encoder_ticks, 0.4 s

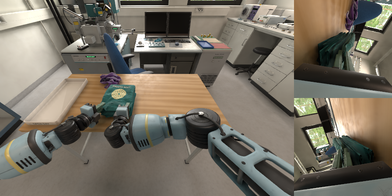R joints 96 -9 -106 79 -2 -92 16, 580 107 72, 96 -6 -26, -26 1 -96, 7. L joints 56 58 -55 115 -14 -31 -15, 583 250 71, 91 -30 -27, 25 -9 96, 8. Torso joints 408. Base. Head 0 45. Camera 194 0 517, 71 0 -70, 0 -100 0
3137,1951,847,2941,2025,1004,2231,7,2679,2713,1424,3351,1890,1695,1881,8,408,0,0,2048,2049,2557

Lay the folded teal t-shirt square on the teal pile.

3131,1943,841,2936,2014,991,2239,4,2654,2712,1443,3349,1857,1714,1901,6,408,0,0,2048,2049,2558
